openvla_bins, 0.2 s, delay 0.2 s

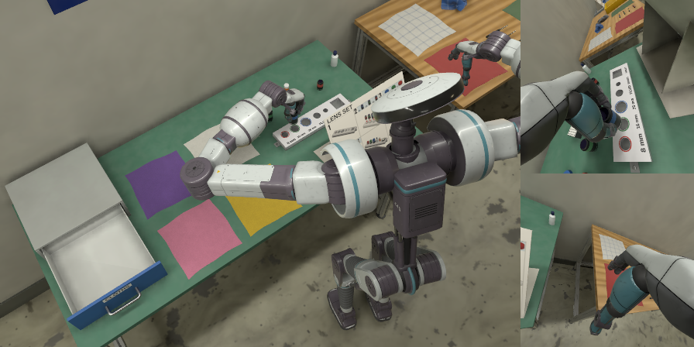R 811 -427 1952, 5 53 84, -14 -83 54, 119, tips 21 -14 152, 30 130 154, 6 130 155. L 143 -254 2045, 4 52 85, -62 68 -39, 34, tips 22 -30 153, 29 -84 155, 6 -83 155. Base. Camera 1742, -5 -53 -85

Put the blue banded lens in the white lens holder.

128 128 128 128 128 128 255 128 128 128 128 128 128 128 128 128 142 122 138 128 128 128 41 128 128 128 128 128 128 128 128 128 128 128 128
